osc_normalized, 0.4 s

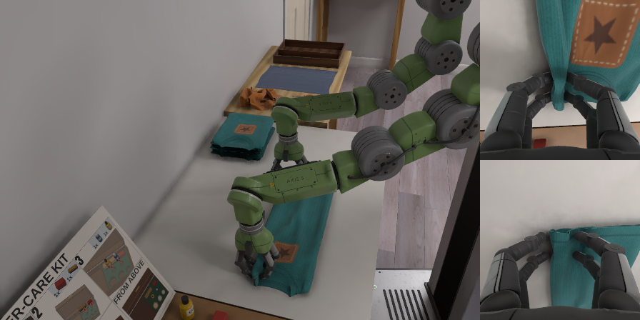R 480 -127 16, -7 2 -100, -96 25 7, 42, tips 18 -29 146, 18 29 146, -18 29 146, -18 -28 146. L 580 263 14, -8 2 -100, -96 25 8, 10, tips 18 14 144, 18 -13 145, -18 -13 145, -18 12 145. Base. Camera 538 1052 916, 8 -82 -57, -100 -6 -5

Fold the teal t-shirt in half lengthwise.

[-0.002, 0.002, -0.001, 0.000, 0.000, 0.000, 0.27, 0.000, -0.084, 0.023, 0.000, 0.130, 0.035, 0.000, 0.129, 0.036, 0.000, -0.127, 0.035, 0.005, -0.001, 0.019, 0.000, 0.000, 0.000, 0.33, 0.000, 0.082, 0.007, 0.000, -0.092, 0.009, 0.000, -0.093, 0.008, 0.000, 0.080, 0.009, 0.000, 0.000, 0.000]
